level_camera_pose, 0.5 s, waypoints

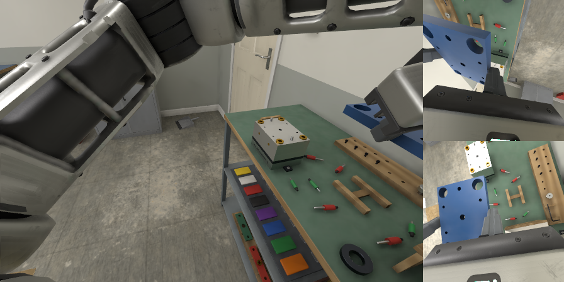R 380 130 220, -19 85 49, 97 9 21, 0. L 240 132 199, 24 81 54, -96 27 2, 0. Base. Head 24 36. Camera 444, 0 59 80, 100 0 0
R595532305481585549597509521000 L560533300524581554404527502000 B500500500 E500500

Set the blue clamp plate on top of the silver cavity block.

R594532305479585549597511522000 L561532300525580554404529502005 B508500516
